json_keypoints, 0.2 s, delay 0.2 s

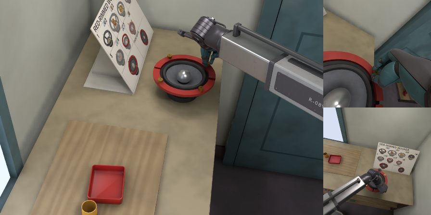R 611 -405 115, -1 1 -100, -19 -98 -1, 9, tips 15 35 122, 24 59 122, 6 59 123, -8 29 69, -16 30 60. Base. Camera 366 819 1059, 23 -68 -70, -92 -37 7
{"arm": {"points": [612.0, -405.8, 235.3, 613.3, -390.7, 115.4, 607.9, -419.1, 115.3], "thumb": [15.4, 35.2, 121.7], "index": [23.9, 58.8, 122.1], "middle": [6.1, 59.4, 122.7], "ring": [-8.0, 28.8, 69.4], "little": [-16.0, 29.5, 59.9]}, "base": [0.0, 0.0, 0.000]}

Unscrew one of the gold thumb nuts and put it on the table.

{"arm": {"points": [610.8, -405.7, 234.5, 603.1, -397.2, 114.6, 616.3, -412.3, 114.4], "thumb": [16.7, 56.6, 112.2], "index": [21.7, 50.6, 119.6], "middle": [5.5, 47.4, 117.4], "ring": [-8.0, 27.8, 65.5], "little": [-16.1, 30.5, 58.6]}, "base": [0.1, -0.1, 0.000]}
